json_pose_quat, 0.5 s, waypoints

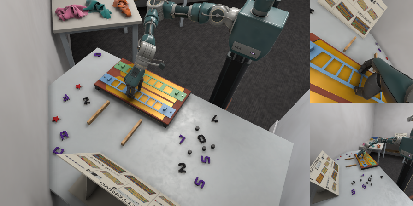R 510 -366 20, 0 0 -100, 100 -6 0, 43, tips 14 19 124, 24 75 125, 7 78 125, -11 43 56, -22 42 51. Base. Camera 1106 47 886, -54 -27 -79, -52 85 6
{"arm": {"position": [0.510, -0.366, 0.020], "rotation": [0.000, -0.728, -0.685, -0.001], "gripper": 0.043, "thumb": [0.014, 0.019, 0.124], "index": [0.024, 0.075, 0.125], "middle": [0.007, 0.078, 0.125], "ring": [-0.011, 0.043, 0.056], "little": [-0.022, 0.042, 0.051]}, "base": [0.000, 0.000, 0.000]}

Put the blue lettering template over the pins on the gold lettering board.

{"arm": {"position": [0.510, -0.366, 0.017], "rotation": [0.000, -0.729, -0.685, -0.001], "gripper": 0.028, "thumb": [0.015, 0.021, 0.124], "index": [0.023, 0.077, 0.125], "middle": [0.006, 0.077, 0.125], "ring": [-0.010, 0.041, 0.060], "little": [-0.021, 0.040, 0.055]}}
